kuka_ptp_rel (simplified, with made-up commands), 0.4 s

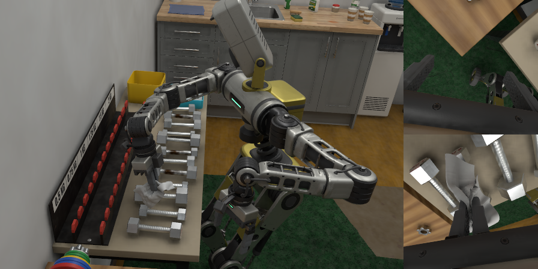R joints 87 -16 -76 45 91 -95 103, 452 152 131, -18 16 -97, -66 -75 0, 7. L joints 87 101 -81 126 89 -88 37, 312 420 129, 14 3 -99, 20 -98 0, 110. Torso joints 373. Base. Camera 723 1141 942, -34 -79 -52, -93 36 5

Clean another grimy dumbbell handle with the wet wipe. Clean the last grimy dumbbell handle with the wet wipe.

R: PTP_REL {A1 -0.03, A2 0.08, A3 0.02, A4 0.02, A5 0.01, A6 0.01, A7 -0.07}
L: PTP_REL {A1 0.00, A2 -0.14, A3 0.03, A4 0.01, A5 -0.02, A6 -0.09, A7 0.13}
SET_base({forward 0.0, left 0.1, turn_left -2.60})
